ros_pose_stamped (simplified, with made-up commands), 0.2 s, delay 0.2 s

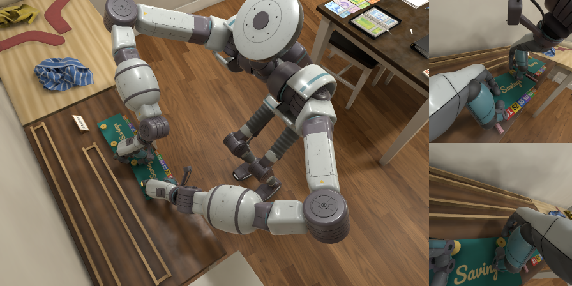R 711 -107 28, -2 1 -100, 74 -67 -2, 19, tips 24 31 133, 26 85 135, 9 55 91. L 666 31 23, -35 -53 -77, -84 55 0, 6, tips 26 -40 132, 26 -77 134, 9 -54 91. Camera 874 633 1218, -34 -43 -83, -80 60 1
right_pose: {position: {x: 0.7106, y: -0.1070, z: 0.0282}, orientation: {x: -0.914, y: -0.407, z: 0.006, w: 0.006}}
right_gripper: {position: 0.0188}
right_thumb: {thumb_x: 0.0239, thumb_y: 0.0305, thumb_z: 0.1331}
right_index: {index_x: 0.0259, index_y: 0.0849, index_z: 0.1350}
right_middle: {middle_x: 0.0087, middle_y: 0.0547, middle_z: 0.0911}
left_pose: {position: {x: 0.6661, y: 0.0306, z: 0.0233}, orientation: {x: 0.446, y: -0.829, z: 0.161, w: 0.297}}
left_gripper: {position: 0.0056}
left_thumb: {thumb_x: 0.0257, thumb_y: -0.0398, thumb_z: 0.1321}
left_index: {index_x: 0.0264, index_y: -0.0773, index_z: 0.1344}
left_middle: {middle_x: 0.0087, middle_y: -0.0544, middle_z: 0.0914}

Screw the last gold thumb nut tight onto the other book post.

right_pose: {position: {x: 0.7152, y: -0.1062, z: 0.0276}, orientation: {x: -0.648, y: -0.761, z: 0.002, w: 0.008}}
right_gripper: {position: 0.0185}
right_thumb: {thumb_x: 0.0237, thumb_y: 0.0309, thumb_z: 0.1330}
right_index: {index_x: 0.0249, index_y: 0.0849, index_z: 0.1350}
right_middle: {middle_x: 0.0080, middle_y: 0.0545, middle_z: 0.0922}
left_pose: {position: {x: 0.6655, y: 0.0309, z: 0.0183}, orientation: {x: 0.447, y: -0.829, z: 0.160, w: 0.298}}
left_gripper: {position: 0.0075}
left_thumb: {thumb_x: 0.0237, thumb_y: -0.0385, thumb_z: 0.1329}
left_index: {index_x: 0.0267, index_y: -0.0782, index_z: 0.1349}
left_middle: {middle_x: 0.0087, middle_y: -0.0545, middle_z: 0.0907}
